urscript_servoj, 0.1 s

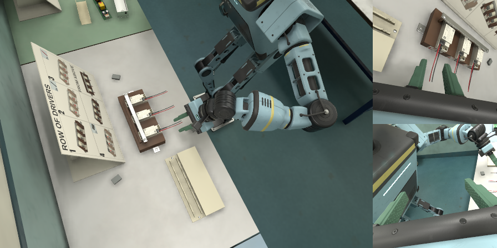R joints 88 30 -26 113 -51 88 -26, 367 -78 349, -44 82 -35, 89 44 -10, 110. L joints 60 75 -34 119 -109 55 49, 524 348 94, 57 -30 -77, 6 -91 40, 31. Torso joints 383. Base. Camera 772 707 1005, -27 -34 -90, -88 46 9
servoj([1.5426, 0.5288, -0.4611, 1.9666, -0.8976, 1.5288, -0.4572]) # right
rq_move(0) # right
servoj([1.0405, 1.3105, -0.5954, 2.0736, -1.9017, 0.9562, 0.8627]) # left
rq_move(182) # left
set_torso([0.383])
set_base([0.000, 0.000, 0.0000])

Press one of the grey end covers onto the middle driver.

servoj([1.1046, 1.2869, -0.6203, 2.1468, -1.9897, 1.1691, 0.9732]) # left
rq_move(176) # left
